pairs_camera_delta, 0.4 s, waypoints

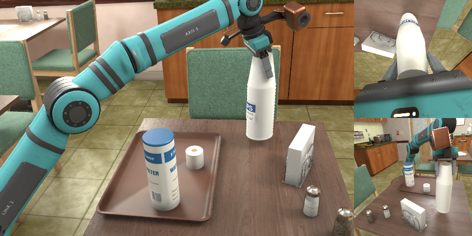R 272 -151 1101, 38 79 49, -14 -47 87, 69. Camera 1438, -8 -87 -49

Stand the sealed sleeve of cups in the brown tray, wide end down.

position x=-1 y=-5 z=-3 rotation rx=+0.0 ry=+0.1 rz=-0.2 grip=-2
